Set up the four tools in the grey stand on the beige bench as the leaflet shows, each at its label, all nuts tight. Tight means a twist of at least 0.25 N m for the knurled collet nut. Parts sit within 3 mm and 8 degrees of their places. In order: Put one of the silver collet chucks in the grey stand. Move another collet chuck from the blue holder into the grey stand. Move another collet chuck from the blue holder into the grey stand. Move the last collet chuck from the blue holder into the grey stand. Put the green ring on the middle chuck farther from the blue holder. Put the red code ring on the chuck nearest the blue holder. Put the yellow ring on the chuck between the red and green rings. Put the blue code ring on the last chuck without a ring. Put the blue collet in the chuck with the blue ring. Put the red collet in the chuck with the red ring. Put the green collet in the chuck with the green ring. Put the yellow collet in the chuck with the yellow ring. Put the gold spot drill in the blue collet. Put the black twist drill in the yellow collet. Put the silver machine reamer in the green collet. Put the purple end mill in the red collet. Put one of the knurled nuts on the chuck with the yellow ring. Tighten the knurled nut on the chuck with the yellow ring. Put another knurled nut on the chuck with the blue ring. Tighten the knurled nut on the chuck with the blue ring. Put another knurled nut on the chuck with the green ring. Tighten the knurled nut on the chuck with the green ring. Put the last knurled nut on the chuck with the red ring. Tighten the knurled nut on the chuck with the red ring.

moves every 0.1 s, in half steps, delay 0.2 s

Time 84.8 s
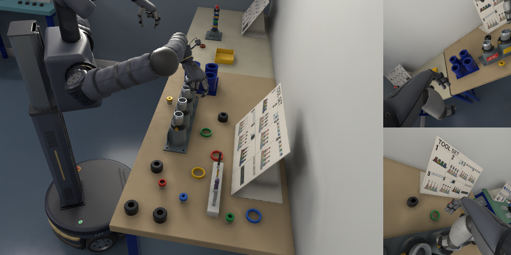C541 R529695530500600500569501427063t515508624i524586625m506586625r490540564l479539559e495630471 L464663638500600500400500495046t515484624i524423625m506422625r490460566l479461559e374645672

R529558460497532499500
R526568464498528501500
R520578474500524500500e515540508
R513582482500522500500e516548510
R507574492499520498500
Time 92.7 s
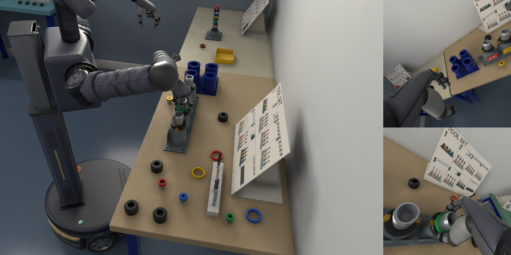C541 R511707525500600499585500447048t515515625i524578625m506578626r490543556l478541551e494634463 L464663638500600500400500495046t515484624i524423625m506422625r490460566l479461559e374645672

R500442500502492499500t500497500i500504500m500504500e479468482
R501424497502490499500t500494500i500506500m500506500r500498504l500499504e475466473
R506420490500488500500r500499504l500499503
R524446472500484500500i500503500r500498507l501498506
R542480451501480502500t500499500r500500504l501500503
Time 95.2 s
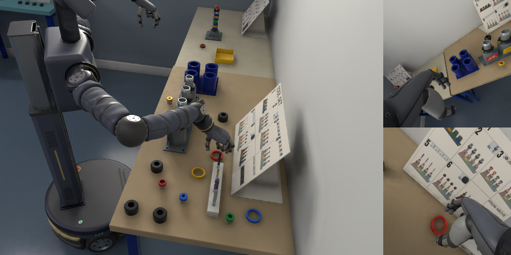C541 R549729480500600500600500496063t515508625i524585625m506586626r490540566l479540559e473657422 L464663638500600500400500495046t515484624i524423625m506422625r490460566l479461559e374645672

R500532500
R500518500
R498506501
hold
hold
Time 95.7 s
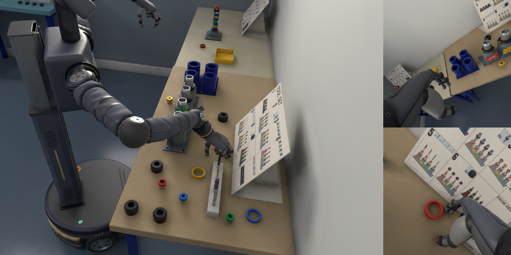C541 R549735480500600500600500496063t515508625i524585625m506586626r490540566l479540559e474659423 L464663638500600500400500495046t515484624i524423625m506422625r490460566l479461559e374645672

R502478504
R506456511
R515452533
R522464556
R523486553
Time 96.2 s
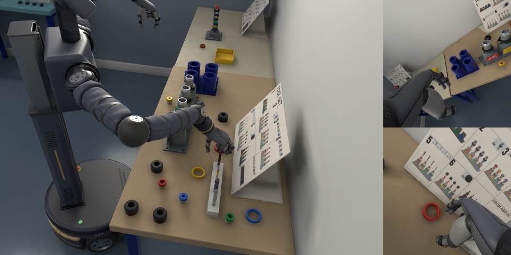C541 R551728483500600500600500496063t515508625i524585625m506586626r490540566l479540559e476657424 L464663637500600500400500495046t515484624i524423625m506422625r490460566l479461559e374645672

R516506539
R507510517
R502504504
hold
hold
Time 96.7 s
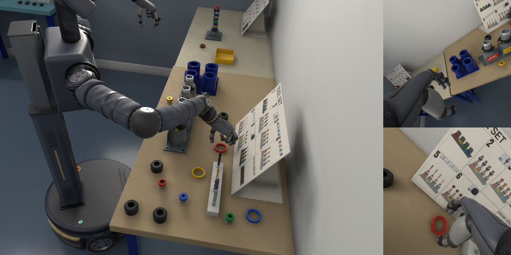C541 R554727492500600500600500496063t515508625i524585625m506586626r490540566l479540559e482656431 L464663638500600500400500495046t515484624i524423625m506422625r490460566l479461559e374645672

R500516500
R499532498
R499536498
R499532498
R499520498
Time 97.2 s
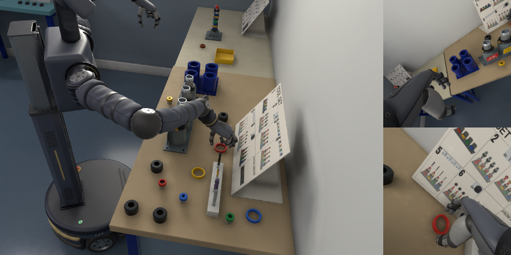C541 R554733492500600500600500496063t515508625i524585625m506586626r490540566l479540559e483658431 L464663638500600500400500495046t515484624i524423625m506422625r490460566l479461559e374645672

hold
hold
Rt500503500i500496500m500496500
Rt500504500i500495500m500495500
Ri500495500m500495500
Rt500504500i500495500m500495500
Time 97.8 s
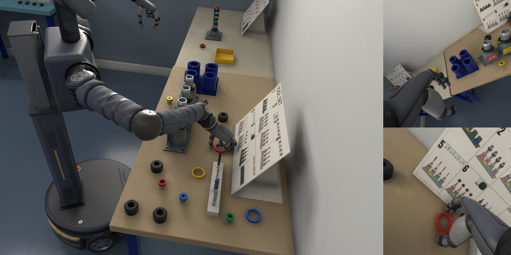C541 R554735492500600500600500496059t515509625i524583625m506584626r490540566l479540559e483659432 L464663638500600500400500495046t515484624i524423625m506422625r490460566l479461559e374645672

Rt500504500i500495500m500495500
Ri500495500m500495500
Rt500499500i500495500m500495500
Rt500505499i500498499m500498499
Rt501515498i499495499m500495498r500500498l500500498
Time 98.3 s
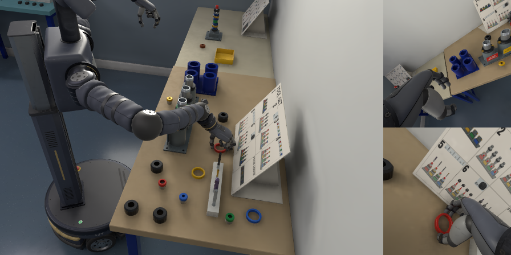C541 R554735492500600500600500496049t515512625i524577626m506577626r490540566l479540559e483659432 L464663638500600500400500495046t515484624i524423625m506422625r490460566l479461559e374645672

Rt502525496i499492499m500492497r500500497
Rt501524496i499490499m500490497l501500497
R500496500t501524496i499487498m500487497r500500497
R501488502r500500497l501501498e501492502
R498468505500496500500l500500498e497482499
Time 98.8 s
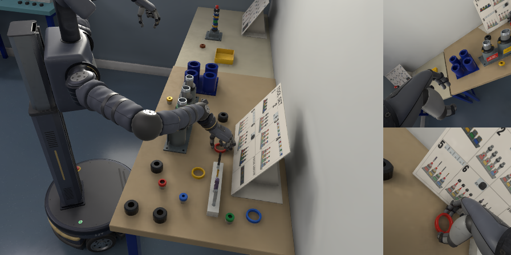C541 R554735492500600500600500496046t515515624i524576625m506576625r490540563l479540556e483659432 L464663638500600500400500495046t515484624i524423625m506422625r490460566l479461559e374645672

R496448509500492500500t501524495r500500497l500500498
R489434522500490500500
R482430539500490500500r500501497l500501498
R474438559500484500500
R469448575500478500500e514472522
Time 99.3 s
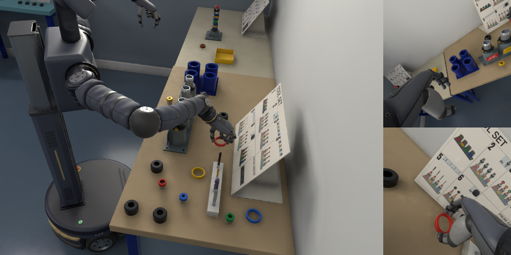C541 R552723495500600500600500502046t515515624i524575625m506576625r490540559l479540554e482654431 L464663637500600500400500495046t515484624i524423625m506422625r490460566l479461559e374645672

R465454584500478500500r500501498l500501498
R462456587500482500500
R460456588498482501500
R460456588500482500500r500502499e524466551
R460456588501482502500
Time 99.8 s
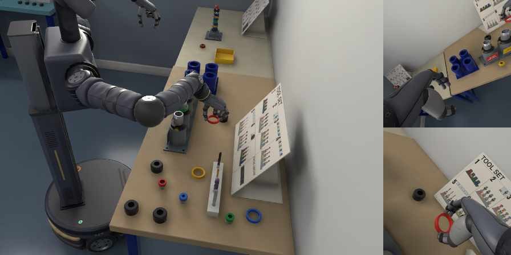C541 R542708519500600499598500521046t515515624i524575625m506576625r490541556l478542551e487647439 L464663638500600500400500495046t515484624i524423625m506422625r490460566l479461559e374645672

R462456587501482502500
R462456587500482500500
R462456587500482500500e517468559
R462454587500482500500e514466562
R460454588502482499500e511468564
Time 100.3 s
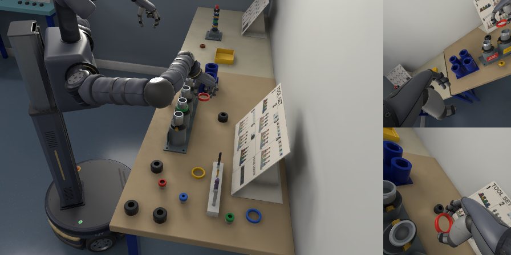C541 R533697541500600499593500536046t515515624i524575625m506576625r490543556l478542551e493638455 L464663638500600500400500495046t515484624i524423625m506422625r490460566l479461559e374645672

R460456588503482501500e509472565
R461460586501482502500e507476566
R465478579500480500500e508486563
R469500570500480500500e508498554
R479530547500484500500
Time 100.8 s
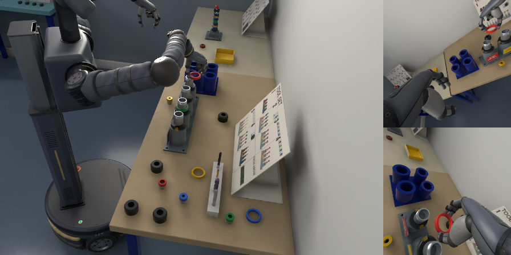C541 R522686565500600500585500552046t515515624i524575625m506576625r490543556l478542551e496631473 L464663638500600500400500495046t515484624i524423625m506422625r490460566l479461559e374645672

R491550522502488499500
R497538506
hold
hold
hold
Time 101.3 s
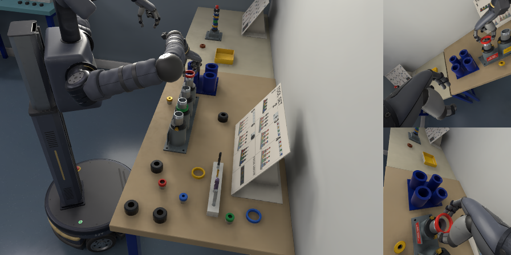C541 R518693574500600500579500561046t515515624i524575625m506576625r490543556l478542551e498635478 L464663637500600500400500495046t515484624i524423625m506422625r490460566l479461559e374645672

R502506499
R504514500
R502526499
R500538500
R500546500
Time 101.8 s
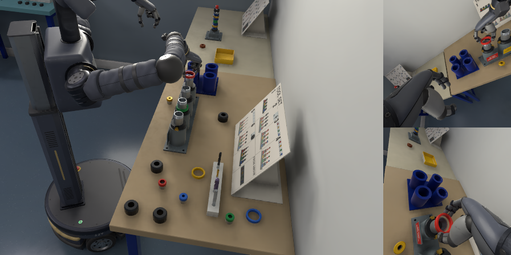C541 R519695574500600500579500561046t515515624i524575625m506576625r490543556l478542551e498636478 L464663638500600500400500495046t515484624i524423625m506422625r490460566l479461559e374645672

R498548501e506518503
R500536500e505512504
R499522498e503508501
hold
hold
